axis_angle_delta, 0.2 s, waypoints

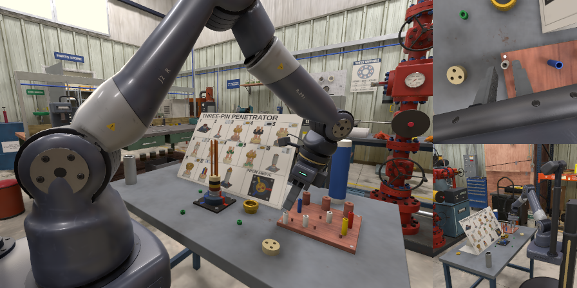R 461 -204 74, -3 34 -94, 100 10 0, 25. Base. Camera -39 -364 319, 76 62 -18, 63 -78 -1

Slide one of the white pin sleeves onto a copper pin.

position: -0.1 -0.1 -2.5
base: 0.0 0.0 0.0
